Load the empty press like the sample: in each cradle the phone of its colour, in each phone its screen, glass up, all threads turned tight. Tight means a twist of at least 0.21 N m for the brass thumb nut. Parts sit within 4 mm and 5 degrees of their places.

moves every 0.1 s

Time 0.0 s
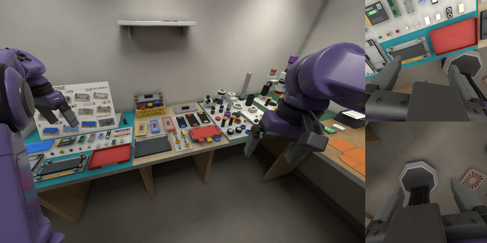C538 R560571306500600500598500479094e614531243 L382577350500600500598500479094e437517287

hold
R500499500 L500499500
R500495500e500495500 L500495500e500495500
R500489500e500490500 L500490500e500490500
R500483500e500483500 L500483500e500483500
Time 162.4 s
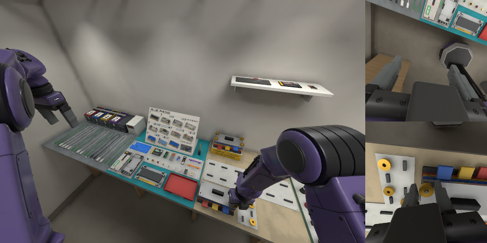C538 R567677311500600500400500506034e559542286 L382578350500600500598500479094e437517287

R500500501500455500500
R500500500500434500500
R500500500500425500500
R500500500500423500500
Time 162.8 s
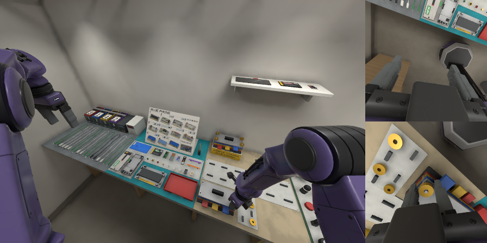C538 R567677311500600500420500441034e562542286 L382578350500600500598500479094e437517287

R500500500500423500500e521500499
R500500500500423500500
R500500500500423500500
R500500500500423500500
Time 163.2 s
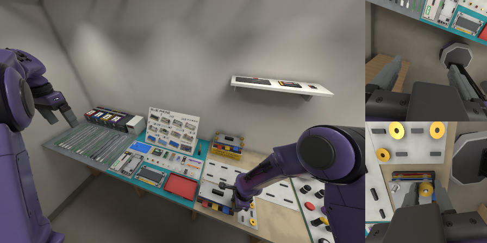C538 R567677311500600500483500401034e569542285 L382578350500600500598500479094e437517287

R501500500500423500500
R500500500500423500500
R500500500500423500500e526504497
R500500500500423500500
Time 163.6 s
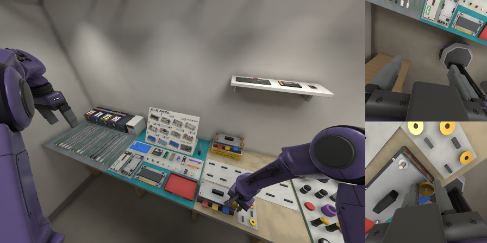C538 R567677311500600500564500423034e575543285 L382578350500600500598500479094e437517287

R501500500500423500500
R501500500500423500500e532508495
R500500500500423500500
R500500501500423500500e536512493
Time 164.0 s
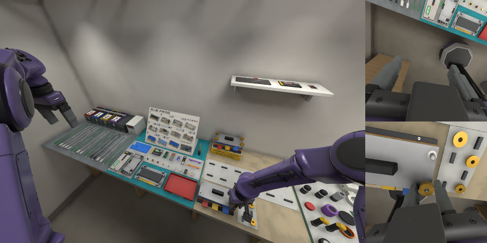C538 R567677311500600500599500510034e586545283 L382578350500600500598500479094e437517287

R500500501501422500500e537515491
R501499501501422500500
R501500500501423500500e533518490
R500499500501423500500
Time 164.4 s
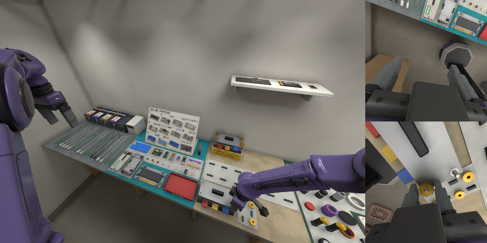C538 R567677311500600501556500583034e597550280 L382578350500600500598500479094e437517287

R500500500500423500500e528518490
R500500500500423499500
R500500500500423499500e522517491
R500500500501422500500
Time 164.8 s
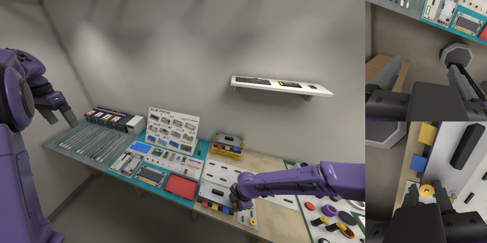C538 R567677311500600500473500596034e605555277 L382578350500600500598500479094e437517287

R500500500500422500500e519517491
R500500500500422500500
R500500500500423500500
R500500500500423500500e514514492
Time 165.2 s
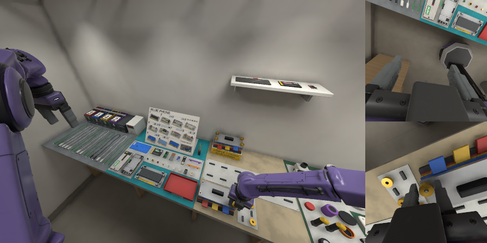C538 R567677311500600500409500542034e611560275 L382578350500600500598500479094e437517287

R500500500500422500500
R500500500500422500500
R500500499500426500500e509511494
R500500499500447500500
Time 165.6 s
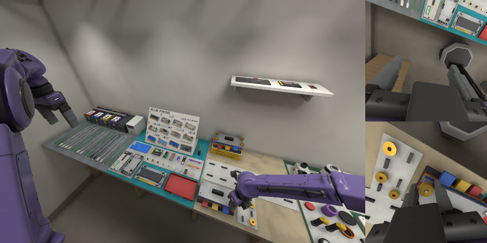C538 R567677311500600500409500459034e614564273 L382578350500600500598500479094e437517287

R500500499500470501500
hold
hold
hold
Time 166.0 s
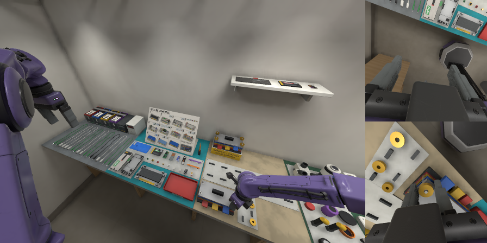C538 R567677311499600499417499444034e616565272 L382577350500600500598500479094e437517287

hold
R500500500500524500483
R500500500500548500500e494493504
R499500500500568500500
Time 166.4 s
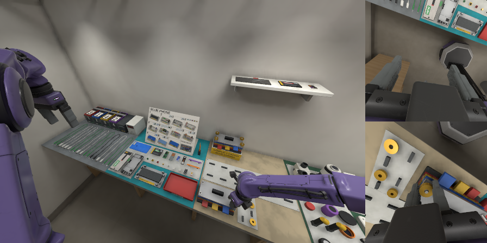C538 R567677311499600500404499471026e615564272 L382577350500600500598500479094e437517287

R499500500500575500500e491489506
R499500500500577500500
R500500500500578500500e488488507
R500500500500578500500
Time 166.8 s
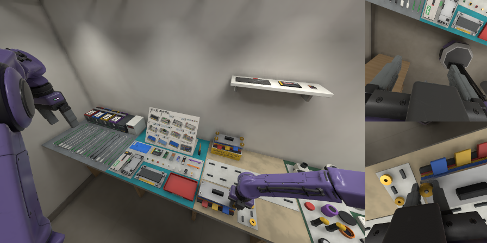C538 R567677311499600501415499553026e611560274 L382578350500600500598500479094e437517287

R500500500500578500500e487487507
R500500500500578500500
R501500500500578500500
R501500500500578500500e480485509
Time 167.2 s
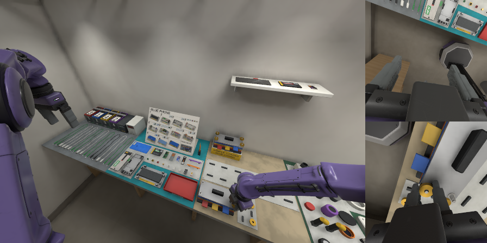C538 R567677311500600501487499599026e606556277 L382578350500600500598500479094e437517287

R501500500500578500500
R501500499500578500500
R501500499500578500500e473484509
R501500499500578500500
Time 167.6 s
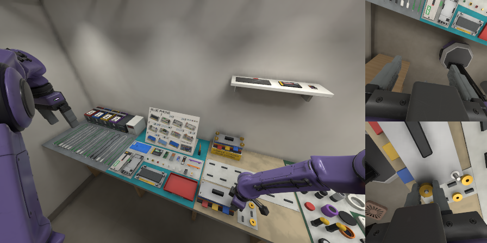C538 R567677311500600501567499574026e598551280 L382578350500600500598500479094e437517287

R501500499500578500500
R500500498499578500500
R500500498499577500500
R500500498499577500500e467489507
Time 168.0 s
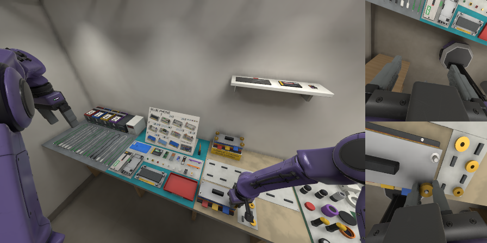C538 R567677311501600500600499507026e587546283 L382578350500600500598500479094e437517286

R500500498500578500500
R500500498500578500500
R499500498500578500500
R499500498500578500500e476496503
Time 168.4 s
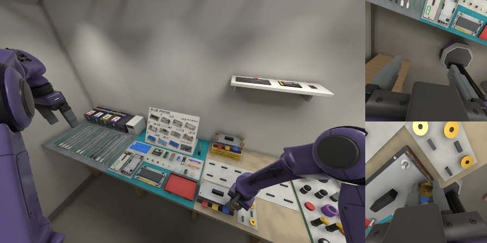C538 R567677311500600500562499421026e577543284 L382578350500600500598500479094e437517286

R499500498500577500500
R499500498500577500500
R499500499500577500500
R499500499500578500500
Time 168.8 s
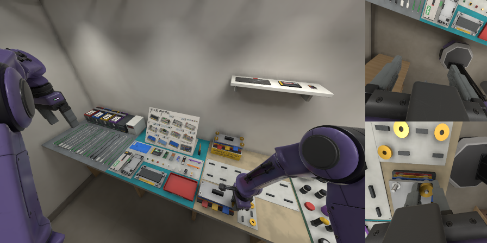C538 R567677311500600500480500402026e570542285 L382578350500600500598500479094e437517287

R499500499500578500500
R499500499500578500500
R499500500500574500500
R499500500500555500500
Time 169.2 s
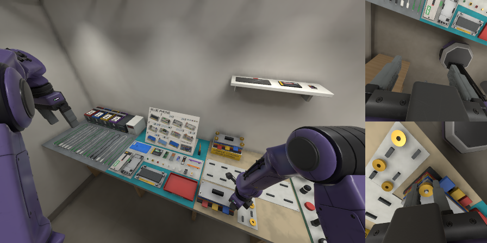C538 R567677311500600500413500450027e564542286 L382578350500600500598500479094e437517287

hold
hold
hold
hold
hold
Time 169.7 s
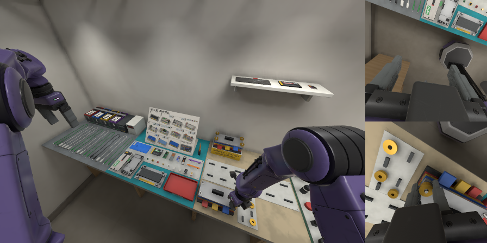C538 R567677311500600500406500465026e561542286 L382578350500600500598500479094e437517287

R500500499500502500511
hold
hold
hold
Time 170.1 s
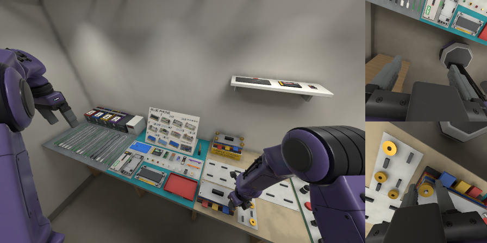C538 R567677311500600500406500466037e562542286 L382578350500600500598500479094e437517287

R500496500
R500490500e504492495
R500481501500497501500e504485490
R502473502500493501500e504479486
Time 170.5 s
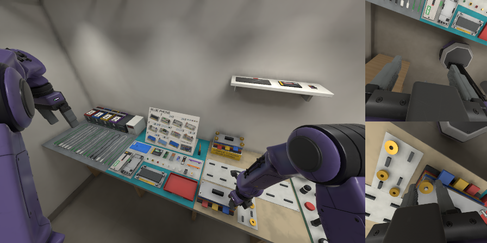C538 R567674311499600500406499465037e562540284 L382578350500600500598500479094e437517287

R505472504500483500500e506480486
R509480507500468500500
R514491511500453500500
R518498514500441500500
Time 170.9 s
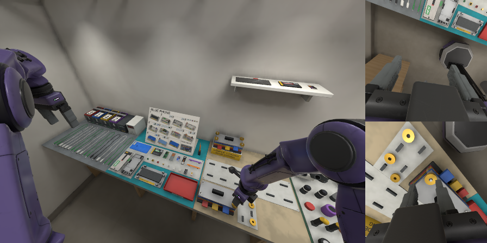C538 R569667313499600500420499440037e566535281 L382578350500600500598500479094e437517287

R521502516500434499500
R522502517500430499500
R521502517500428499500e540512499
R521502517500428500500
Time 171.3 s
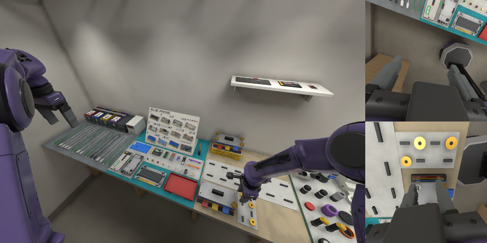C538 R576668319500600499494499400037e577538281 L382578350500600500598500479094e437517287

R521502517500428500500
R522502517501428500500
R521502517501430500500
R520502516501434500500
